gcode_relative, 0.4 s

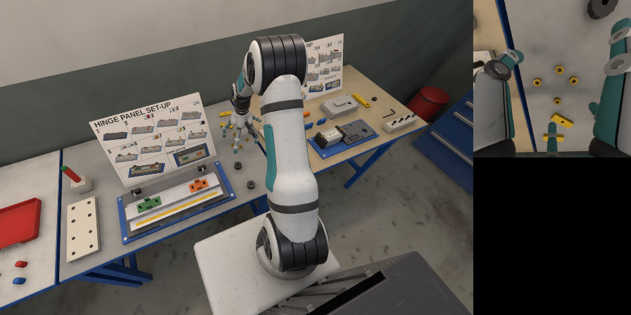R 603 -125 58, 0 0 -100, 82 57 0, 145, tips 0 -81 147, 112 -37 129, 47 65 147, -47 66 147, -112 -37 129. Base. Head -23 55. Camera 9 158 818, 52 -23 -82, -40 -92 0

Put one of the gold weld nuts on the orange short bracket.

G91 G1 X-0.4 Y4.3 Z-1.4 A0.0 B0.1 C8.7 S118.2
M100 (thumb) 0.0 7.4 0.2
M100 (middle) -7.6 -11.3 0.1
M100 (ring) 7.5 -10.1 0.2
